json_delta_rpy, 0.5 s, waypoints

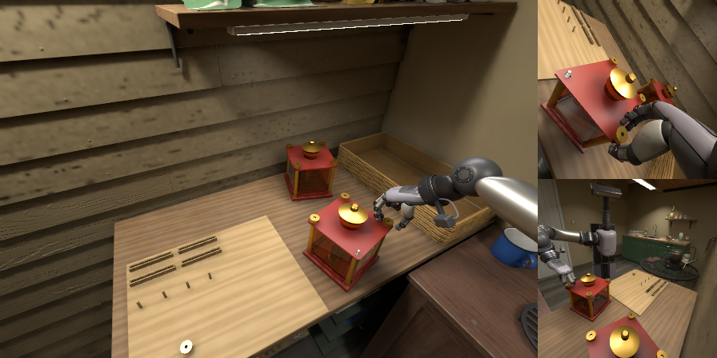R 527 -302 157, -2 -1 -100, 75 66 -2, 31, tips 12 18 105, 20 61 105, 5 61 105, -9 33 55. Base. Camera 137 -5 592, 79 -2 -61, -2 -100 0

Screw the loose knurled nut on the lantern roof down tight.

{"arm": {"position": {"x": 1.1, "y": 1.9, "z": 0.8}, "rotation": {"roll": 1.1, "pitch": -0.7, "yaw": 59.8}, "grip": 0.26, "thumb": {"thumb_x": 0.0, "thumb_y": 6.0, "thumb_z": 0.0}, "index": {"index_x": 0.0, "index_y": -5.0, "index_z": 0.0}, "middle": {"middle_x": 0.5, "middle_y": -5.0, "middle_z": 0.0}, "ring": {"ring_x": 0.0, "ring_y": 0.0, "ring_z": 0.1}}}
